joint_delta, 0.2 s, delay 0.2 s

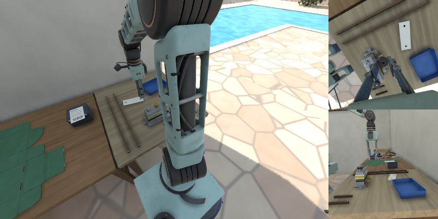R joints 18 15 13 105 -3 62 -85, 470 -50 187, -1 1 -100, 99 -15 -1, 32. Torso joints 294. Camera -15 94 625, 54 -34 -77, -54 -84 0

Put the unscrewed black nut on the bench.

R421580416481515430976492
